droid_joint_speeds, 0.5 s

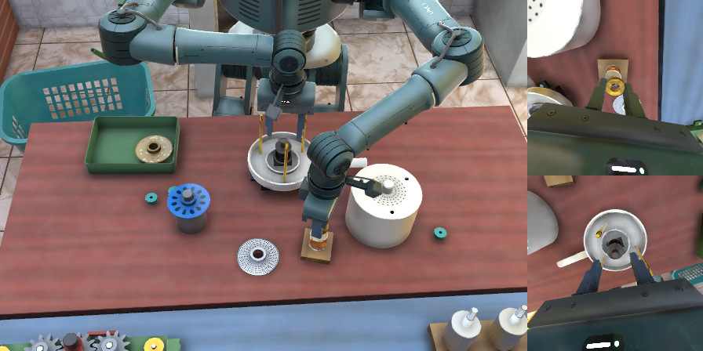R joints 97 10 -91 105 -83 88 -86, 351 36 153, -1 0 -100, 1 -100 0, 51. L joints 99 24 -109 77 -79 77 -56, 540 124 96, 0 1 -100, 96 -29 0, 31. Torso joints 355. Base. Camera 1194 72 1053, -62 -6 -78, -11 99 1

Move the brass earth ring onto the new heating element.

[0.00, 0.00, 0.00, 0.00, 0.00, 0.00, 0.00, 0.54, -0.03, 0.01, -0.02, 0.04, -0.03, -0.04, 0.03, 0.77, 0.000, 0.000, 0.000, 0.000]
